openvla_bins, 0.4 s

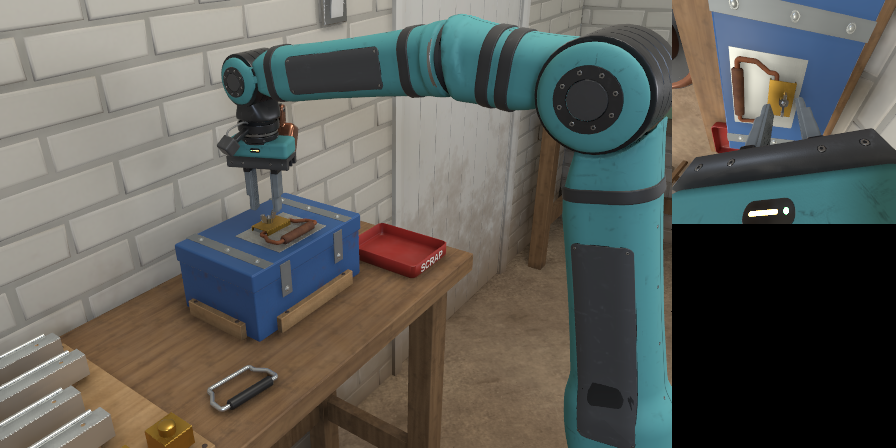R -125 -37 1078, 4 90 43, -96 -9 27, 32. Camera 603, -4 -90 -43

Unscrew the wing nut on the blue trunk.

130 139 134 128 130 129 74
